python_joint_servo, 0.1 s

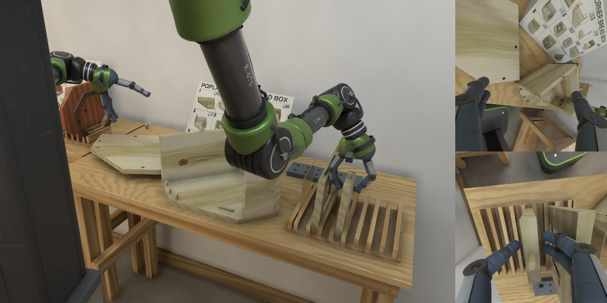R joints 28 21 77 -38 -89 -105, 520 -528 150, 0 2 -100, 26 96 2, 34, tips 0 -26 145, 12 25 146, -12 25 146. L joints 14 33 62 78 -91 84, 708 173 260, 26 -57 -78, 5 -80 60, 126, tips 0 75 145, 12 -74 147, -12 -74 147. Torso joints 828. Base. Camera -421 -355 654, 90 15 -42, 18 -98 2
right.servo_j([0.492, 0.372, 1.348, -0.657, -1.547, -1.841])
right.gripper.move(0.034)
right.move_thumb(0.000, -0.026, 0.145)
right.move_index(0.012, 0.025, 0.146)
right.move_middle(-0.012, 0.025, 0.146)
left.servo_j([0.238, 0.575, 1.074, 1.362, -1.587, 1.461])
left.gripper.move(0.126)
left.move_thumb(0.000, 0.075, 0.145)
left.move_index(0.012, -0.074, 0.147)
left.move_middle(-0.012, -0.074, 0.147)
torso.move(0.828)
base.move(0.000, 0.000, 0.000)

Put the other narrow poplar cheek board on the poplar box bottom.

right.servo_j([0.492, 0.372, 1.347, -0.657, -1.545, -1.840])
right.gripper.move(0.026)
right.move_thumb(0.000, -0.022, 0.145)
right.move_index(0.012, 0.020, 0.146)
right.move_middle(-0.012, 0.021, 0.146)
